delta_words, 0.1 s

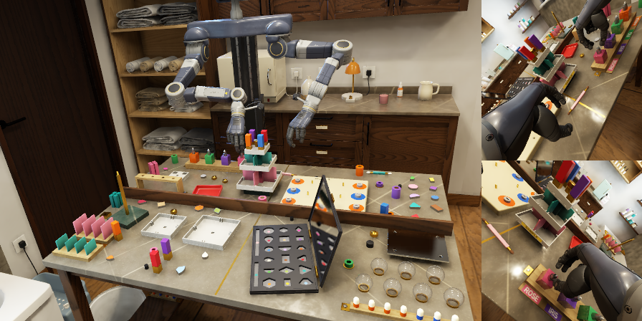R -57 641 1585, -2 100 -1, -17 -1 -98, 21, tips 15 29 124, 24 64 125, 6 65 125, -10 41 62, -22 40 57. L 188 619 1546, -4 100 -1, 77 3 64, 42, tips 15 -18 124, 23 -75 125, 6 -75 125, -10 -40 66, -22 -39 60. Base. Camera 752, -4 40 91, 100 9 0

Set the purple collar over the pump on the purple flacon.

R left 29 up 12 near 16 cw 4 open 4t500498500i500502500m501501500r500500502l500500502 L right 0 open 1t500501500m500500500r500499500l500500500 B500500500
